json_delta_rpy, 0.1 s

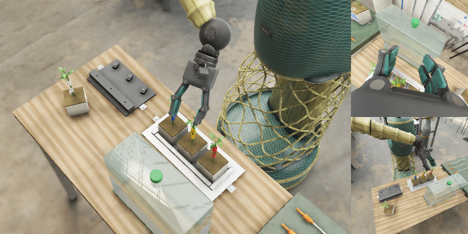R 647 215 302, 62 43 -65, 57 -82 0, 62. Camera 973 753 1248, -26 -48 -84, -87 48 -1

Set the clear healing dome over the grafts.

{"arm": {"position": {"x": 18.7, "y": 14.1, "z": 5.0}, "rotation": {"roll": 0.2, "pitch": -0.3, "yaw": 0.6}}}
